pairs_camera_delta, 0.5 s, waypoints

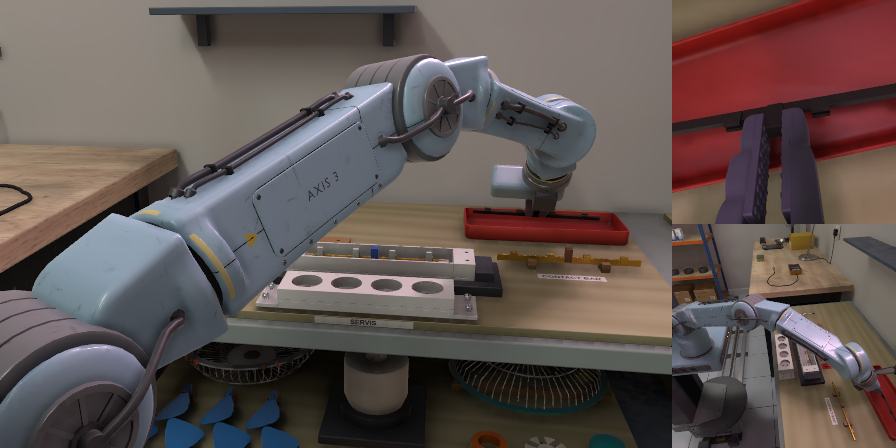R 323 -24 1022, 15 53 84, 97 7 -22, 8. Base. Camera 367, -1 -95 -32

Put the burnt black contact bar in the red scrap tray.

position x=+0 y=+25 z=+8 rotation rx=+0.4 ry=-0.1 rz=+0.3 grip=-8
